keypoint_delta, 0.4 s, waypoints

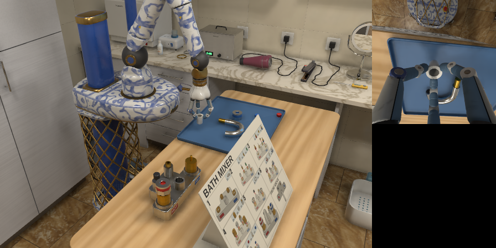R 48 735 1295, 0 100 1, 79 -1 61, 28, tips 0 -21 146, 19 11 146, -20 11 146. Base. Camera 810, -1 52 86, 100 2 0

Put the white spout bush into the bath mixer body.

R486455426509500509488500488t500513495i483490491m517491491 B500500500
